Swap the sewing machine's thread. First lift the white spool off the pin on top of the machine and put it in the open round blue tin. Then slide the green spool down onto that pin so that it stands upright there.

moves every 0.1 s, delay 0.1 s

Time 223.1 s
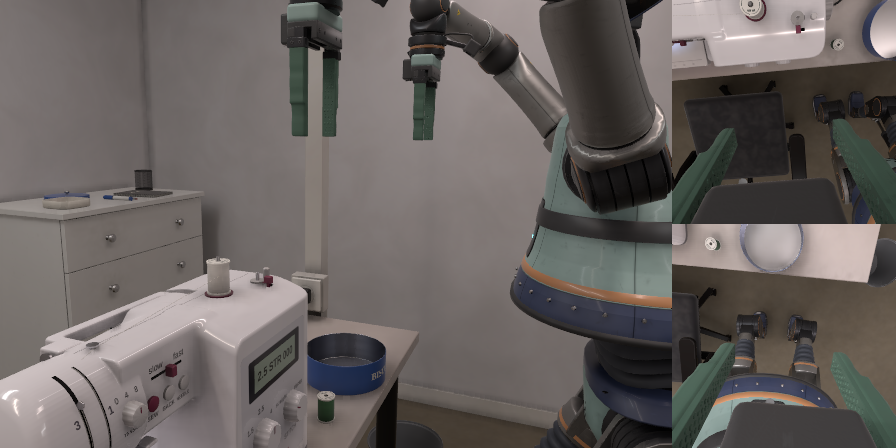C511 R541504490501600499538500593080e588457541 L491503412500600500539500592080e545461368

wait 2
L500500497500499501500
L499500493500498501500
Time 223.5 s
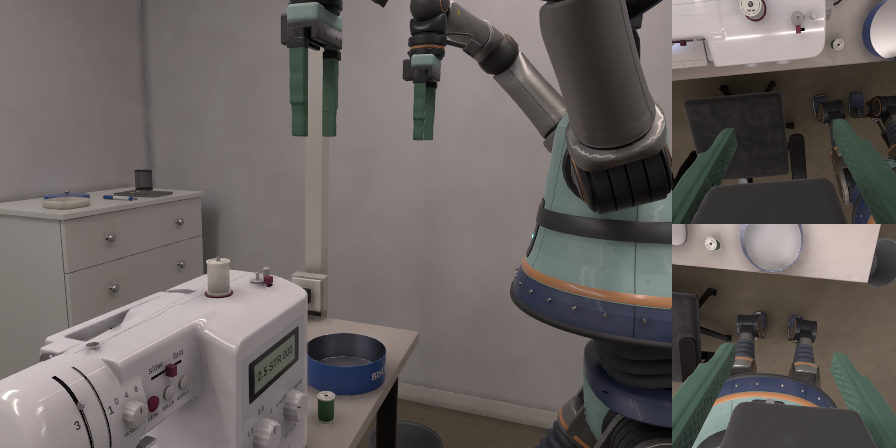C511 R541504490501600499538501593080e588457541 L491503412500600500538500592080e545461368

L498499488500496502500
L498500483500494503500
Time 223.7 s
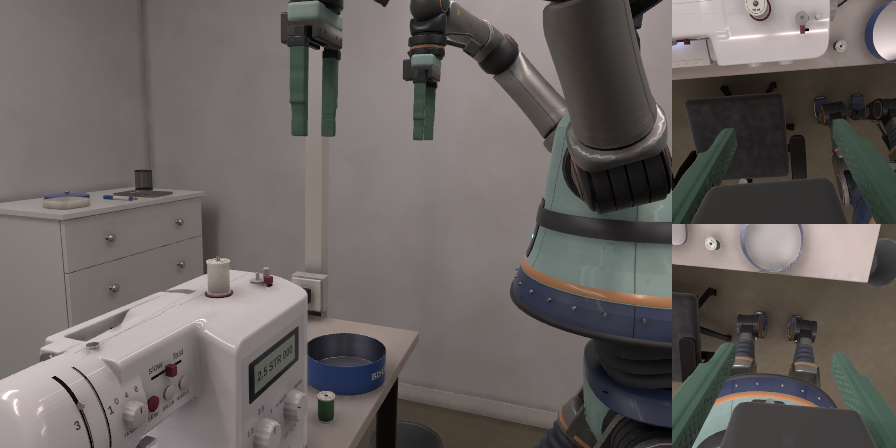C511 R541504490501600499538501593080e588457541 L490503409499600500535501593080e546461366

L498500479500493503500e511502488
L497501475500492504500e512502487
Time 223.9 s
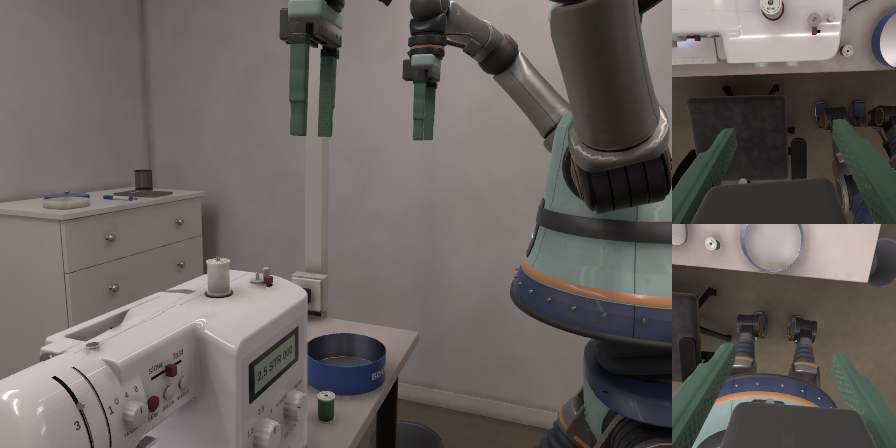C511 R541504490501600499538501593080e588457541 L490503405496600500531501595080e548462363

L497502472500491505500e514506484
L498504469501490505500e515509481
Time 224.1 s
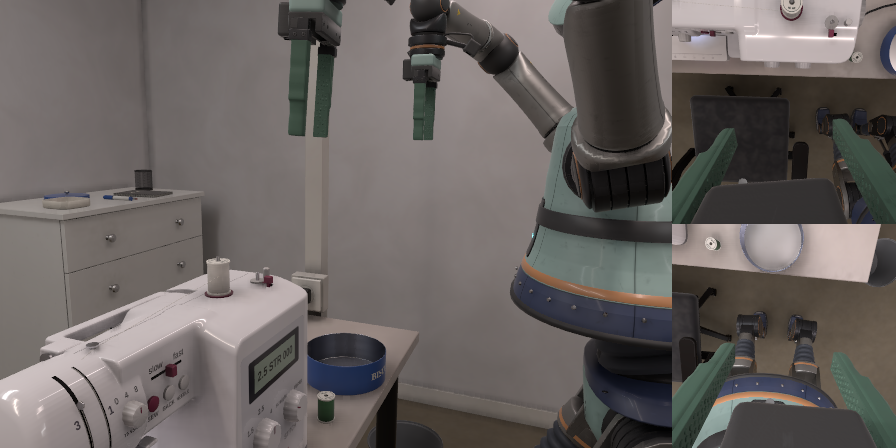C511 R541504490501600499538501593080e588457541 L489503399492600500524502597080e551463360

L499506466501489505500e515511480
L500509466501488505500e516513479
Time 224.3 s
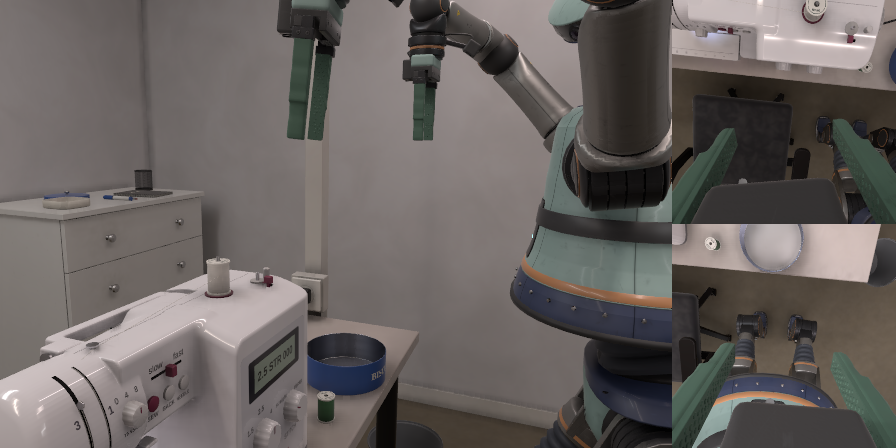C511 R541504490501600499538501593080e588457541 L488504391488599500516502599080e554466355

L500512466502488505500e515516479
L500515467502488504500e515519479
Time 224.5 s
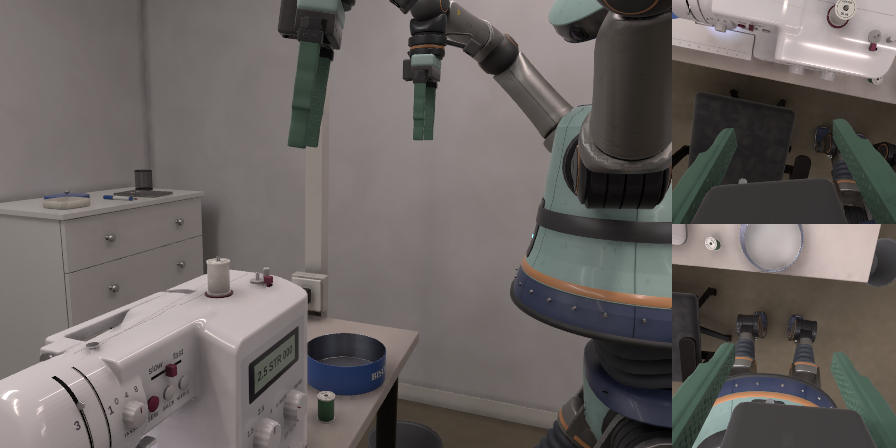C511 R541504490501600499538501593080e588457541 L488507384484599501506500600080e558469350

L500518469503489504500e513521480
L500521472503489504500e513523481
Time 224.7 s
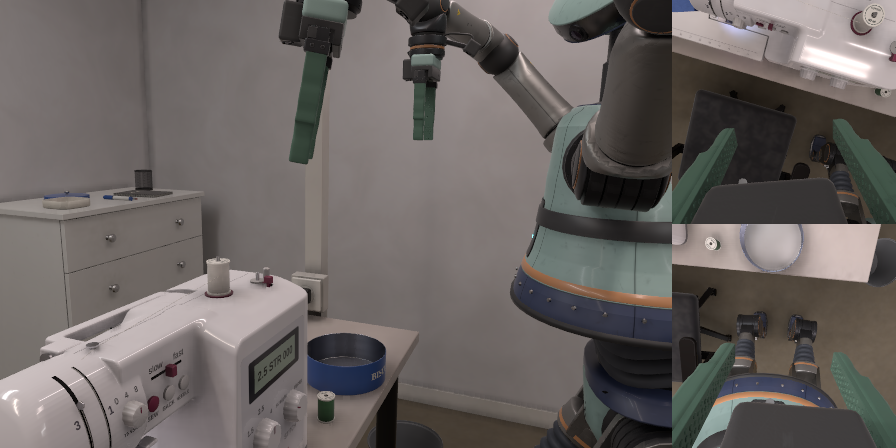C511 R541504490501600499538501593080e588456541 L488511377481598502498498600080e560474346

L500524475502490503500e511525483
L500526480502491503500e508526485
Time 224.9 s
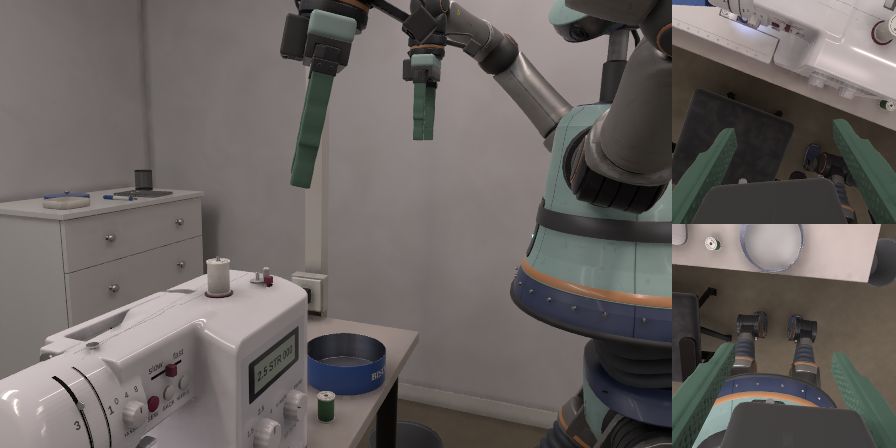C511 R541504490501600499538501593080e588457541 L488516371479598502490496599080e563480342

L499528485502492502500e506527487
L498529489502493502500e503527489
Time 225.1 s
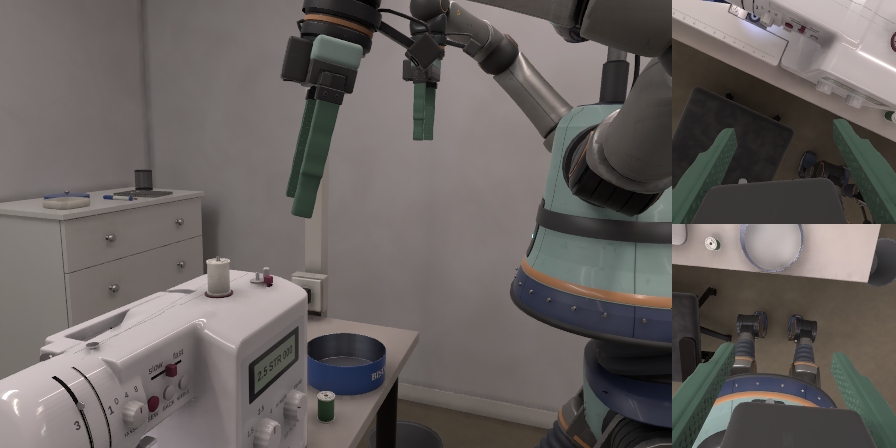C511 R541504490501600499538501593080e588457541 L488522368476597503484493598080e564486338

L496529495502494502500e500527491
L495529501502495502500e498527493
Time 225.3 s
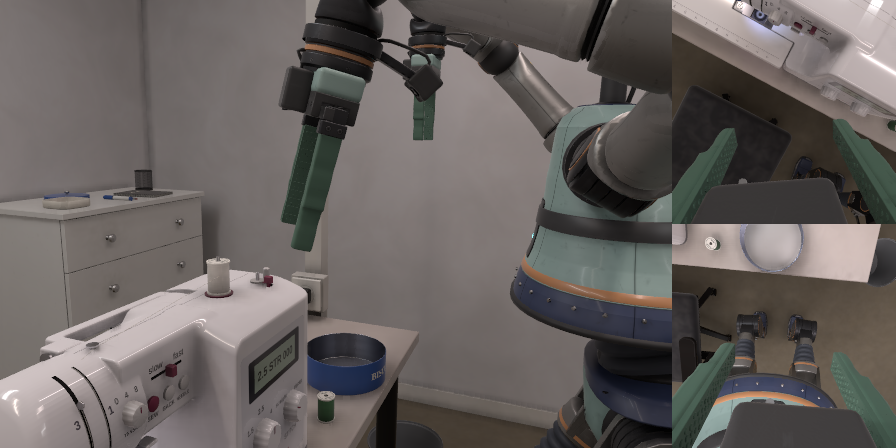C511 R541503490501600499538501593080e588456541 L487528366475597503479491597080e564492336

L493528507501497502500e493527496
L491525512501499502500e490525498
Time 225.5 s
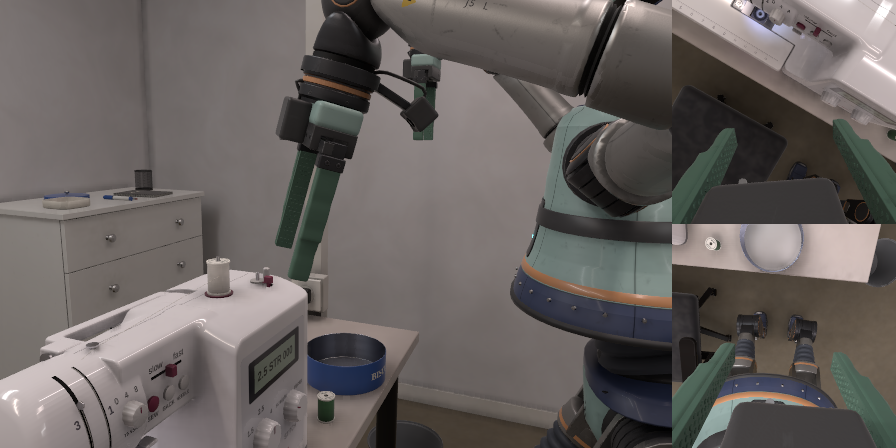C511 R541504490501600499538501593080e588457541 L485534367473596504477489597080e563498335

L489522517501500503500e488522500
L488520523500501504500e486520502
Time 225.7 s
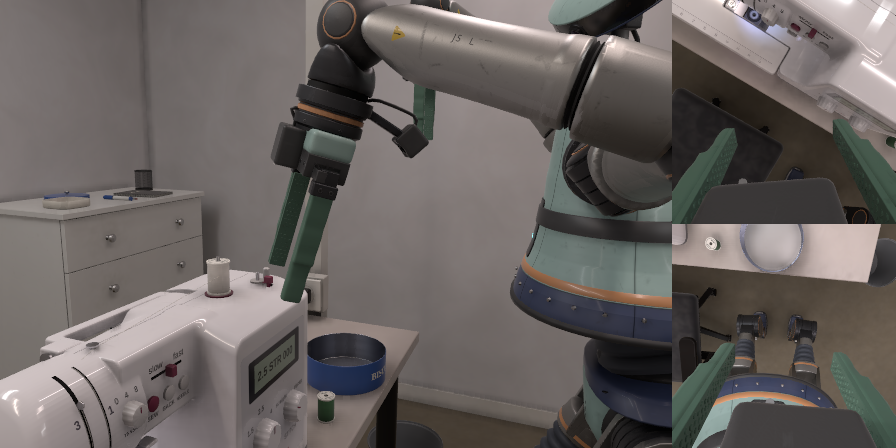C511 R541504490500600499538501593080e588456541 L483539371471596505477488597080e561503335

L487516527499503504500e482518503
L487511528499504505500e482514505
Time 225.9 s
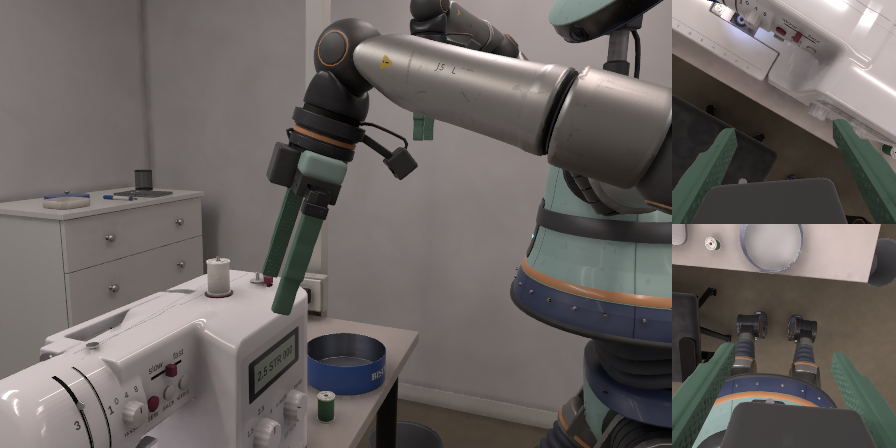C511 R541504490501600499538500593080e588457541 L480543377468595505479488597080e557507336

L487507530498504506500e482511507
L488504531498504506500e481509508
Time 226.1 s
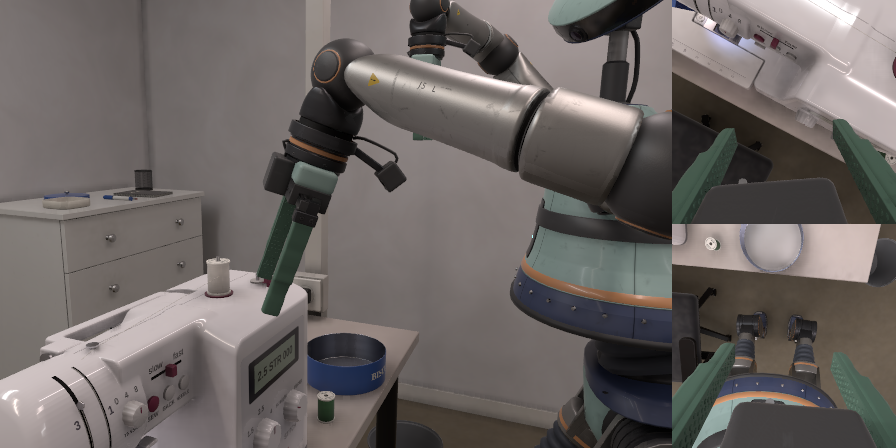C511 R541504490501600499538500593080e588457541 L478545383464593505483488598080e553509338

Re500499501 L487500532497505507500e481504509
L488497531497506508500e483502509
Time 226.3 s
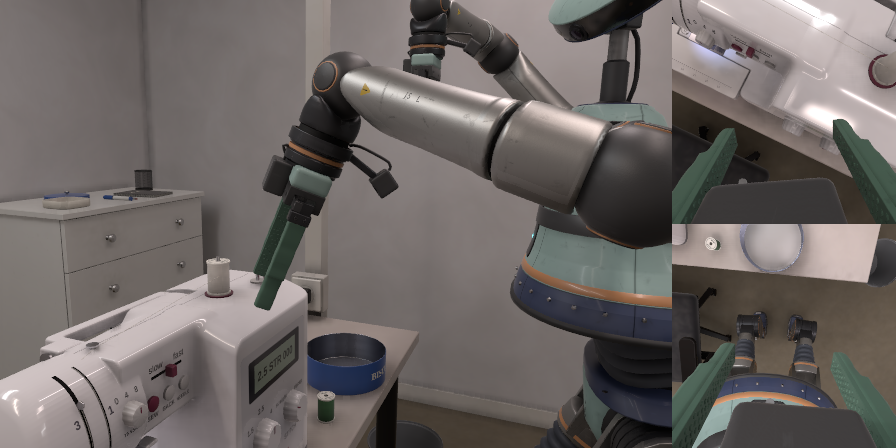C511 R540504490500600499538501593080e588456541 L476545390461592505486489598080e549511340

Re501501500 L488493532496506509500e482498510
L491492529496505508500e484497510
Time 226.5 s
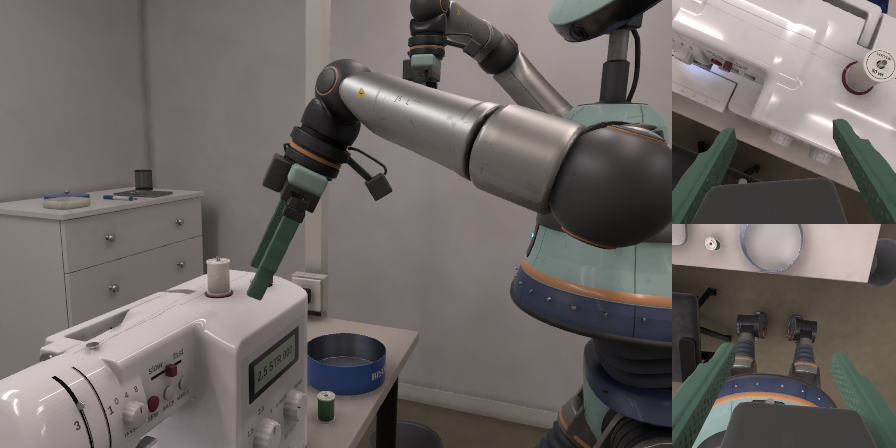C511 R541504490501600499538501593080e588456541 L473544397454589504492491599080e545510343

L492491525497505508500e487495509
Re500498501 L493492523497505507500e488493508
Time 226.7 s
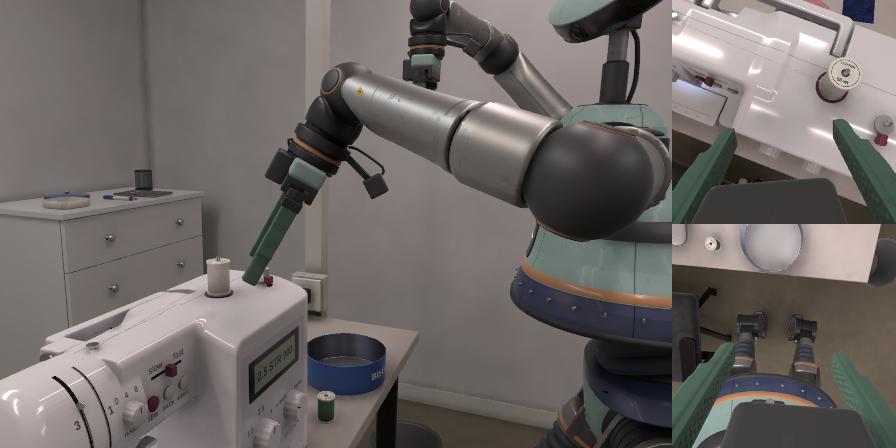C511 R541503490501600499538501593080e588456541 L472542403449586504496493600080e542509345

L494490521497504508500e490492508
L495490518497503507500e492492507
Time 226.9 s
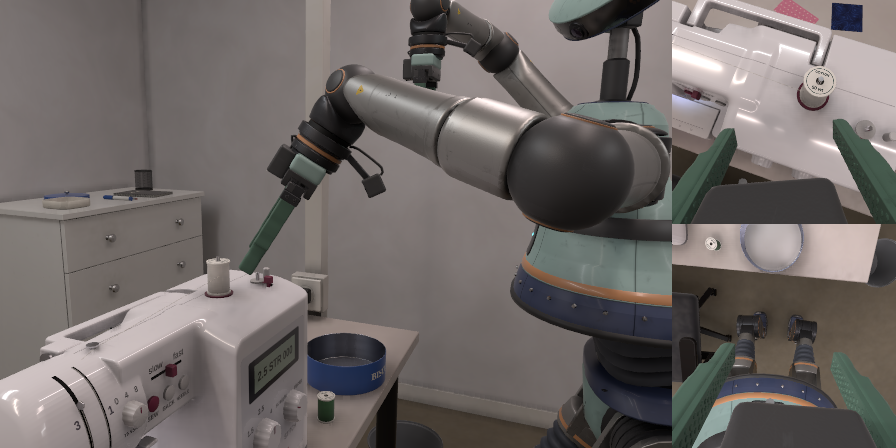C511 R541504490501600499538500593080e588456541 L470540408444583504499495600080e540508346

L496491515497503506500e492493507
L497491513497503505500e493494506
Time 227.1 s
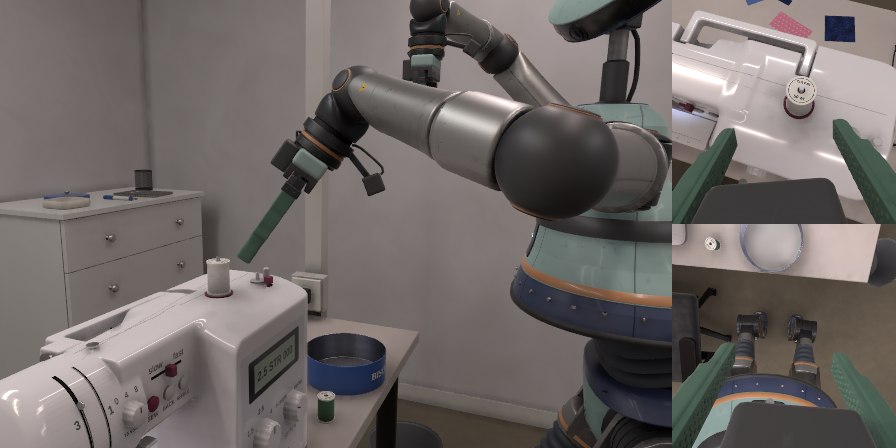C511 R541504490501600499538500593080e588457541 L470538411441580503502497600080e538506348

L498493510498503504500e496493504
L498494508498502504500
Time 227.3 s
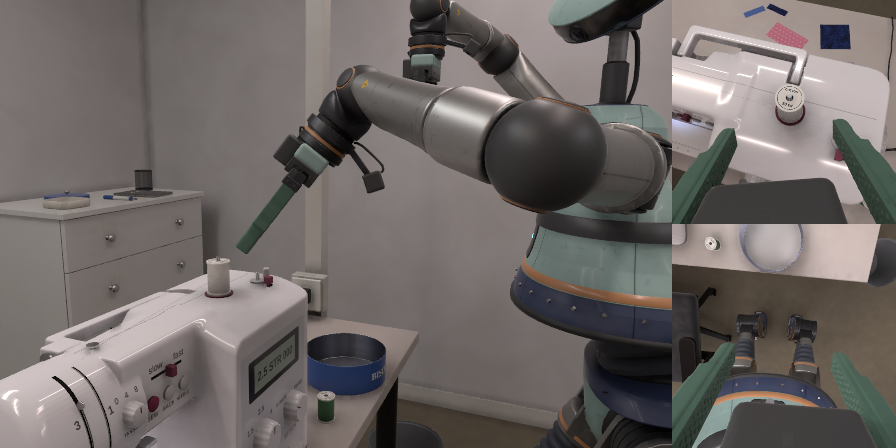C511 R541504490501600499538500593080e588456541 L469536414438579503504499600080e537504349

L499496506499501503500
L499498504
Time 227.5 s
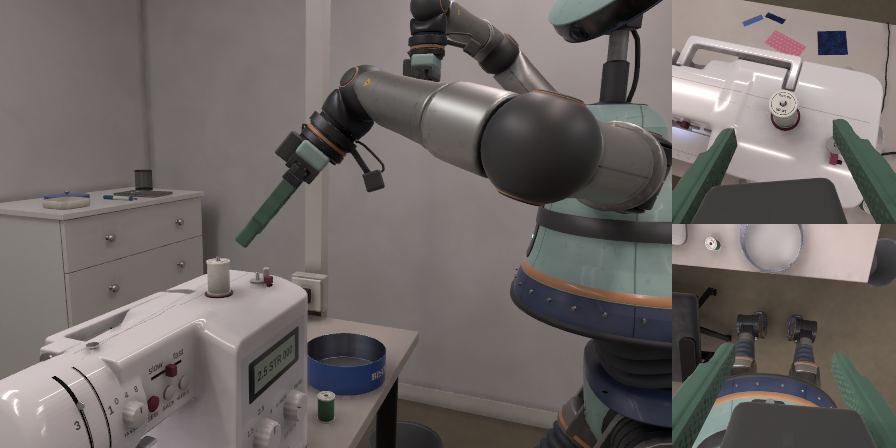C511 R541504490501600499538500593080e588456541 L469535415436577503505500600080e536504350

L499499502500501501500
hold
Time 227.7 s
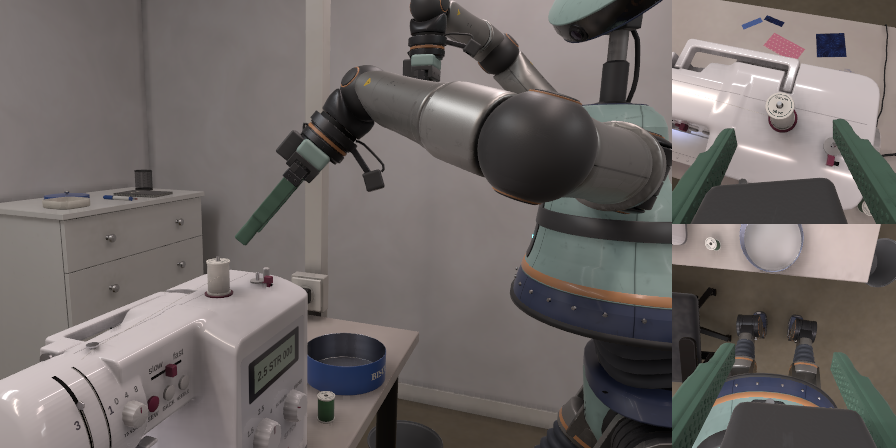C511 R541504490501600499538500593080e588456541 L469535415436577504506500600080e536504350

L500500499500500500500
hold
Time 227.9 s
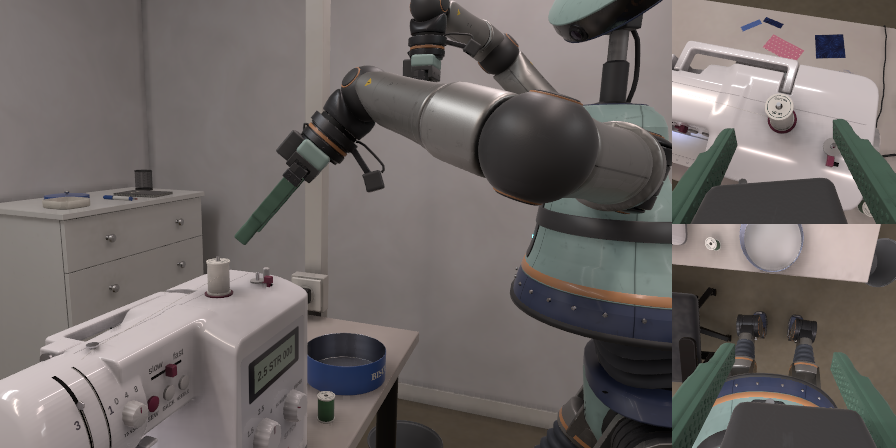C511 R541504490501600499538500593080e588456541 L469535415436577504506500600080e536504350

L500500500500500500483
L496505500
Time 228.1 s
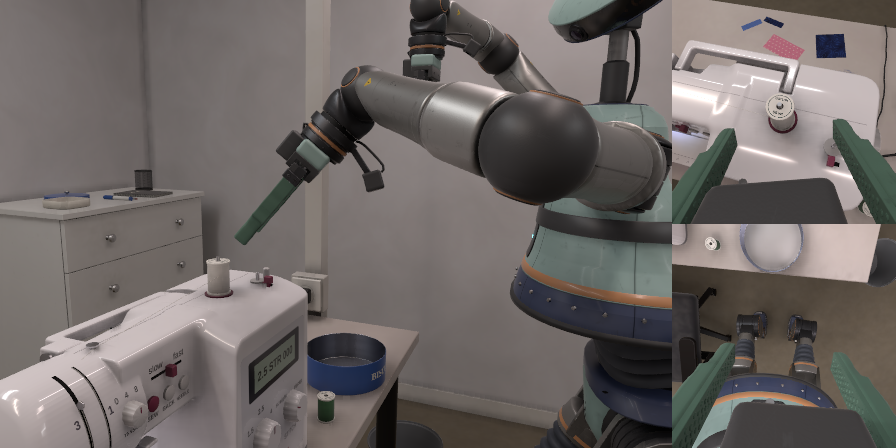C511 R541504490501600499538500593080e588456541 L469535415436577504506500600075e536504350

L490513498500500500476
L484521498
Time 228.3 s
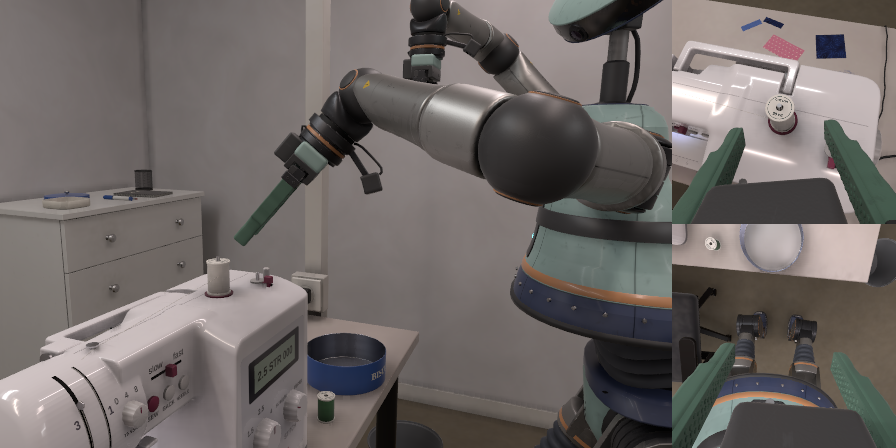C511 R541504490501600499538501593080e588456541 L467538415436577504506500600057e536505350

L480526499500500500489
L480526500
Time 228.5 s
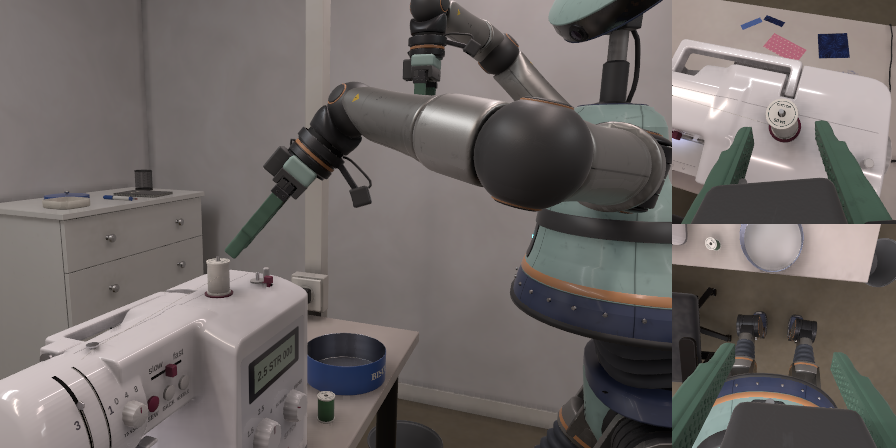C511 R541504490501600499538501593080e588456541 L462543415436577504505500600046e535506351

L483523500
L487518500
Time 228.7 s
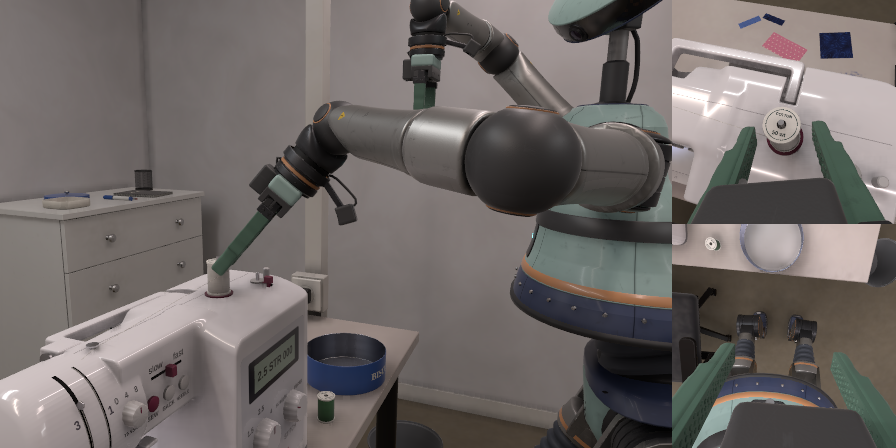C511 R541504490501600499538501593080e588456541 L459549415436577504506500600046e533507352

L490513500
L494508500
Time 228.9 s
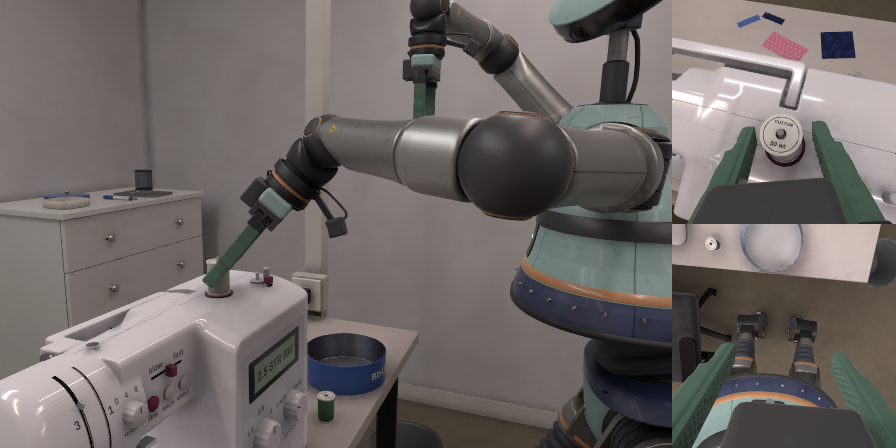C511 R541504490501600499538501593080e588456541 L456552415436577504505500600046e532508353

L498503500
hold
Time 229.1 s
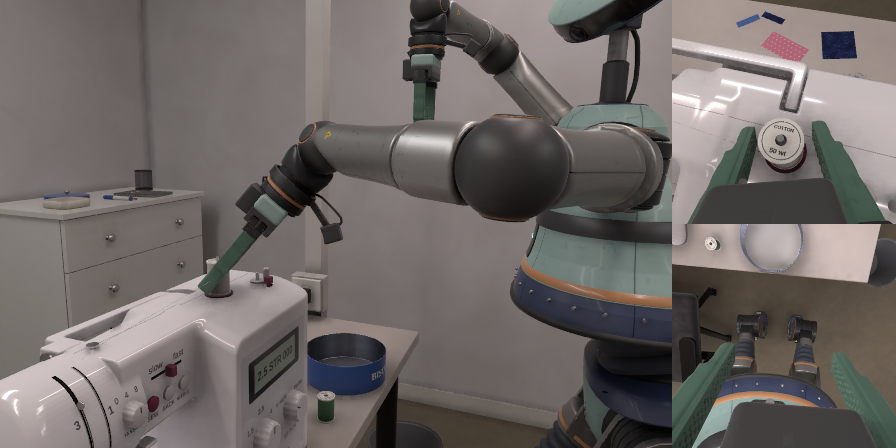C511 R541504490501600499538500593080e588456541 L456552415436577504506500600046e532508353

L500500500500500500460
L500500500500500500460
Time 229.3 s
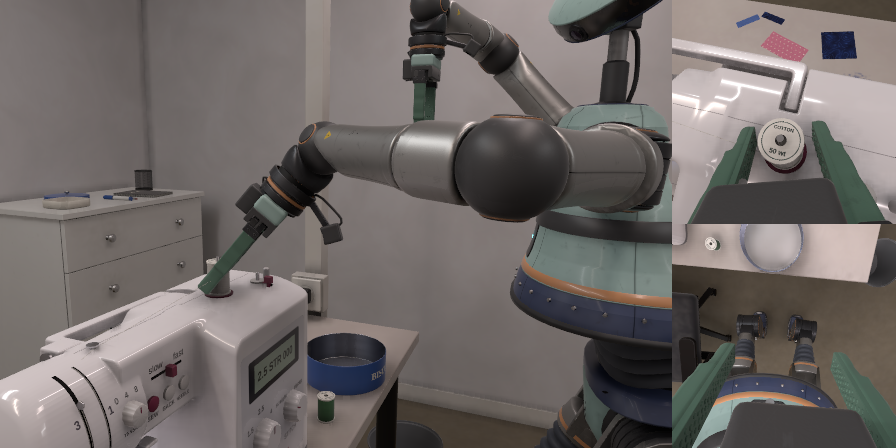C511 R541504490501600499538501593080e588456541 L456552415436577504506500600044e532508353

L500500500500500500460
L500500500500500500465
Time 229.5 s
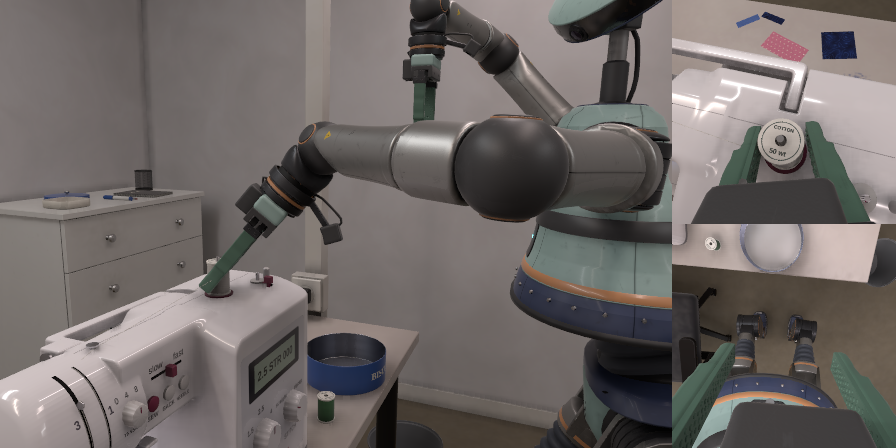C511 R541504490501600499538501593080e588456541 L456552415436577504506500600030e532508353

hold
hold
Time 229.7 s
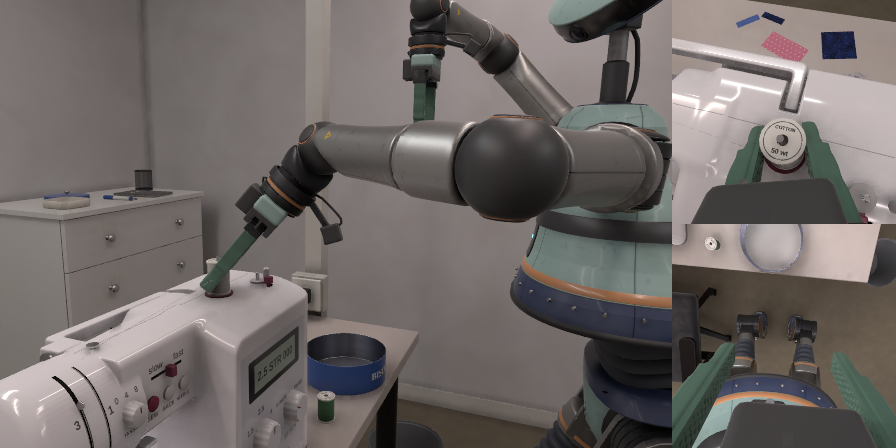C511 R541504490501600499538500593080e588456541 L456552415436577504506500600029e532508353

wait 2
L500490500e500493501
L500481500
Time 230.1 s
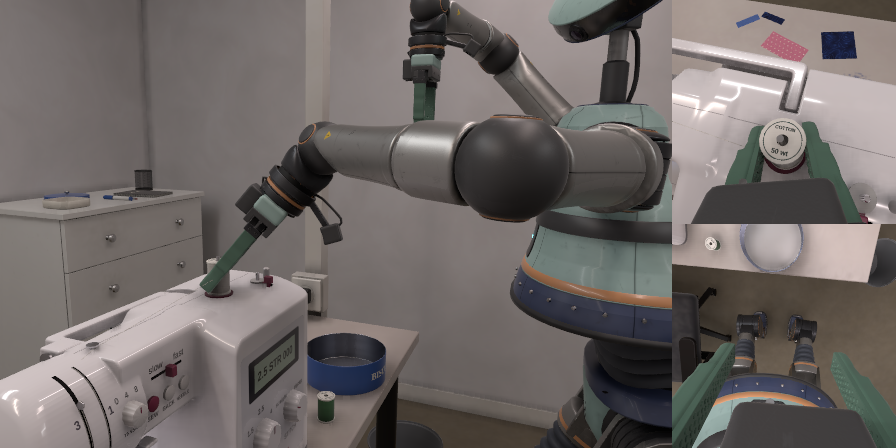C511 R540504490501600499538500593080e588457541 L456551415436577504506500600029e532507353

L501476500
L500476500
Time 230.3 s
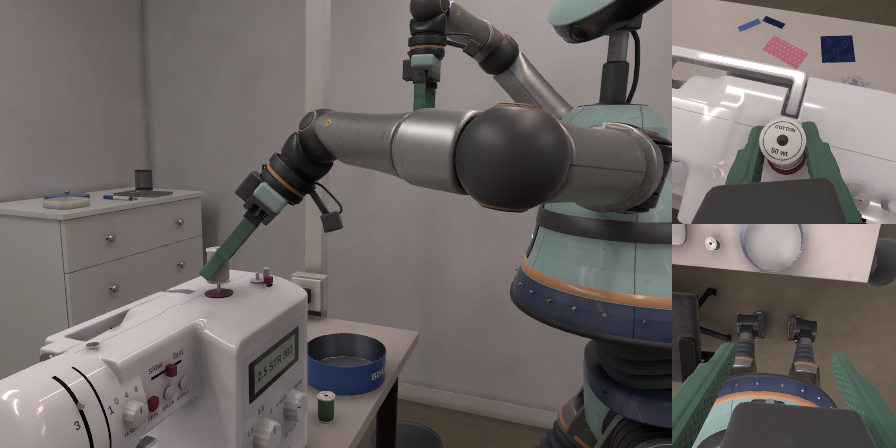C511 R541504490501600499538500593080e588457541 L456546415436577504506500600029e532505353

L500477500
L501476502
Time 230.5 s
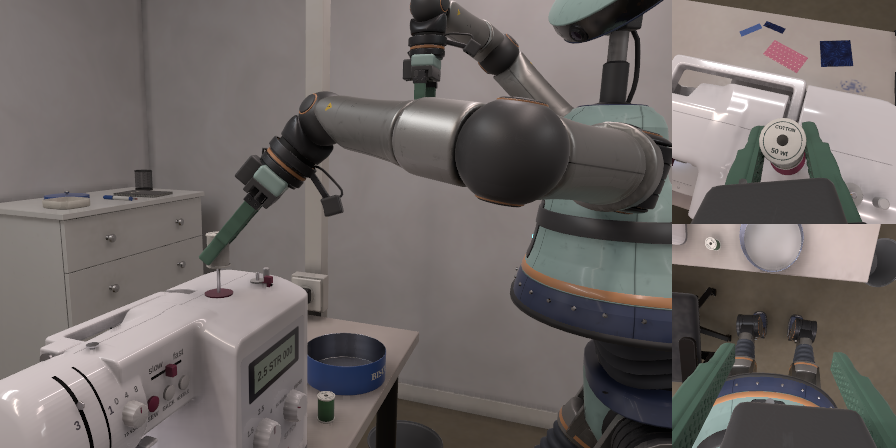C511 R541504490501600499538500593080e588457541 L456541415436577504506500600029e532504353

L505473508
L509472516
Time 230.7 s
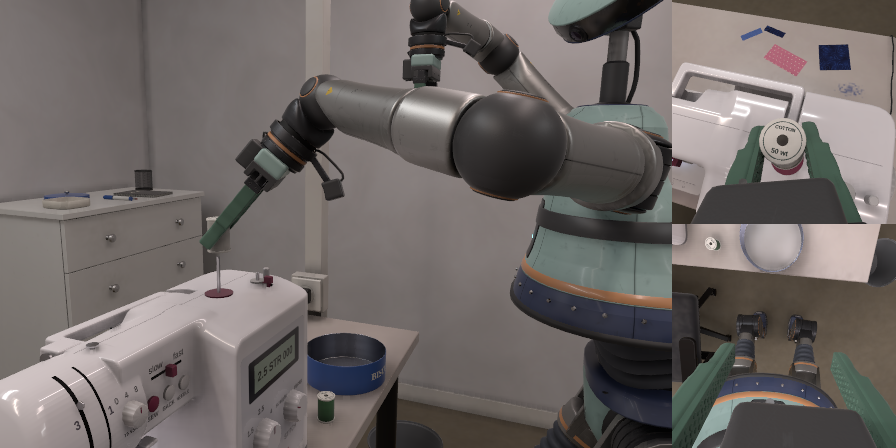C511 R541504490501600499538500593080e588457541 L457535417436577504506500600029e531503355

L516485530
L522499541
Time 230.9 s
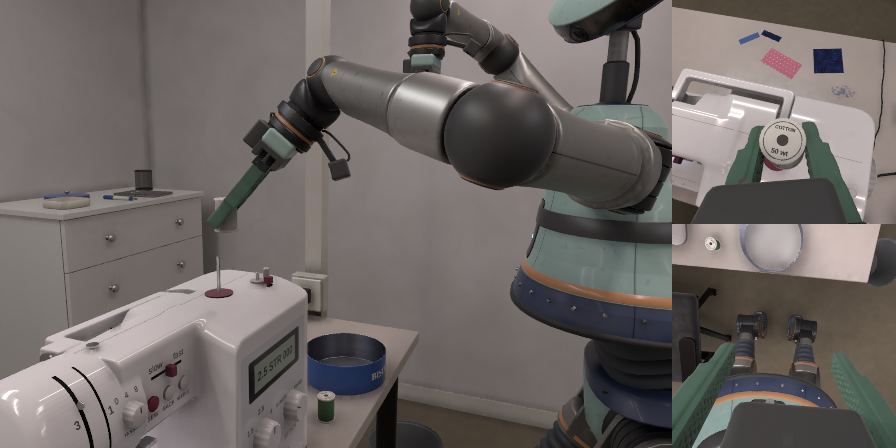C511 R541504490501600499538500593080e588457541 L460531422436577504506500600029e529501358

L525509545e482493524
L525513545e482492527
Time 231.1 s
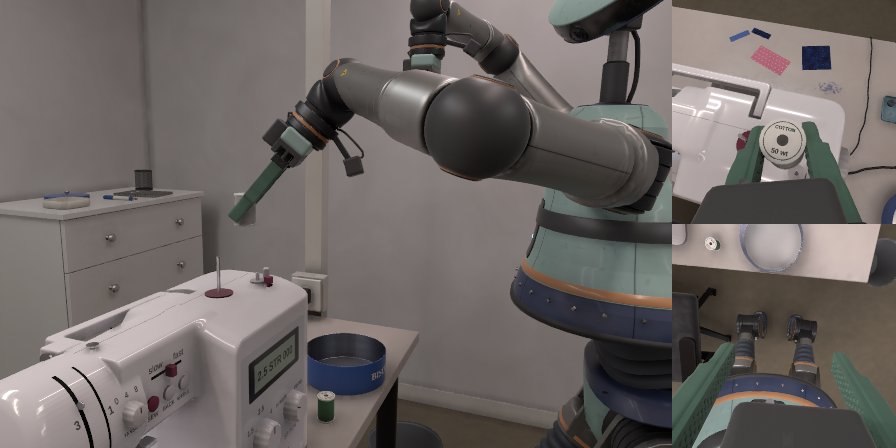C511 R541504490501600499538500593080e588456541 L466533432436577504506500600029e525499363

L524518543500500500500e482496529
L523523543e481501533
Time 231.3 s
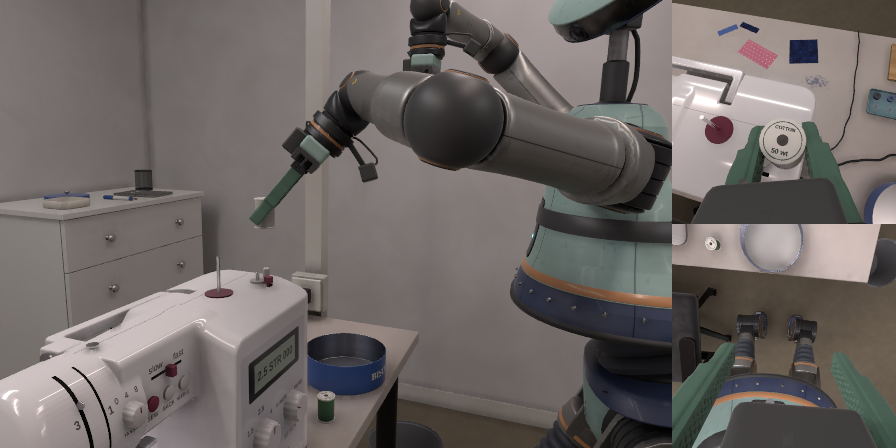C511 R541504490501600499538500593080e588457541 L472536442436577504505500600029e521498370

L522528540e482505534
L520531537e484507535
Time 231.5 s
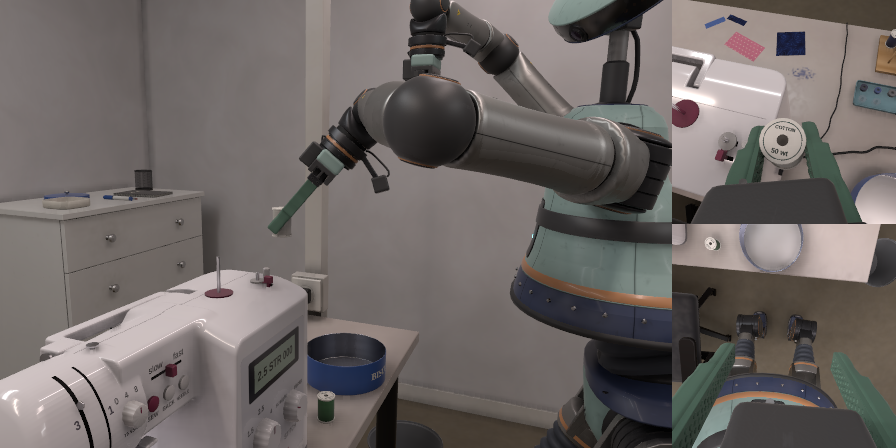C511 R541504490501600499538500593080e588456541 L477542450436577503505500600029e517499377

L519534534e486511535
L519537533e488513535
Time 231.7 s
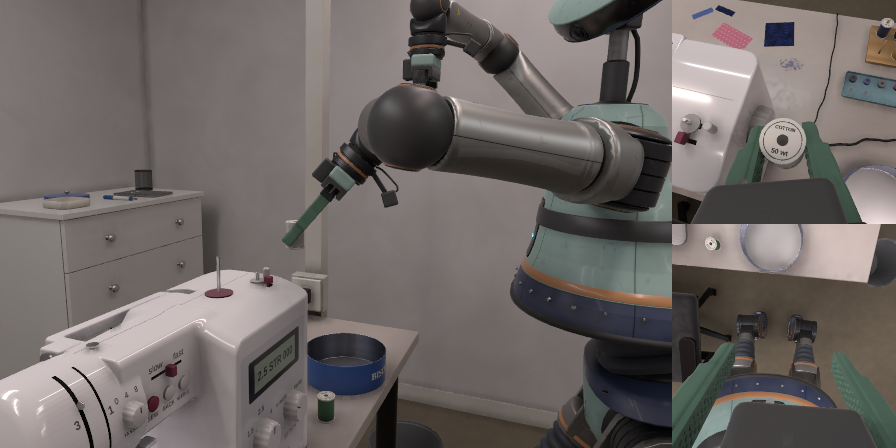C511 R541504490501600499538500593080e588456541 L481550458436577503505500600029e514501385

L517540532e490515536
L516541530500501501500
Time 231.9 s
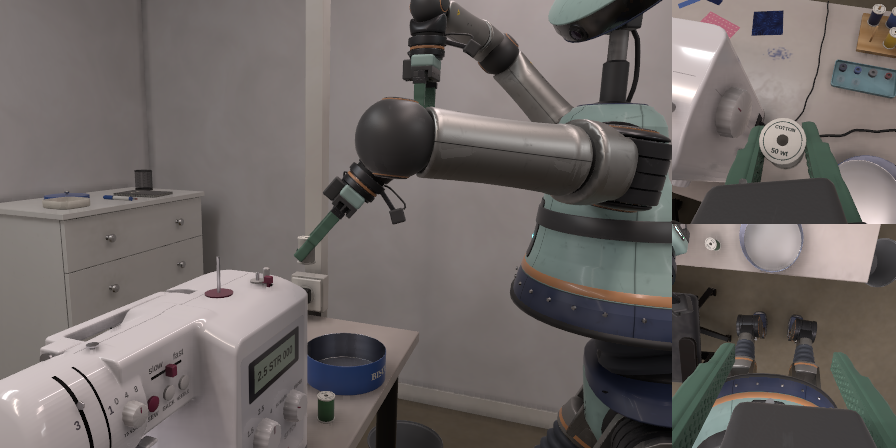C511 R541504490501600499538500593080e588457541 L485558465436577503505500600029e512504393

L516541529
L516541528
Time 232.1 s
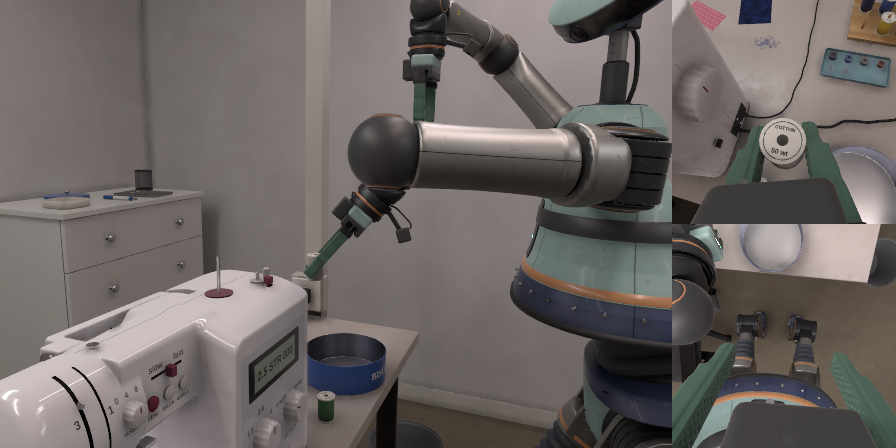C511 R541504490501600499538500593080e588457541 L489568471436576503506500600029e511509401

L515541529
L516541529e502523535
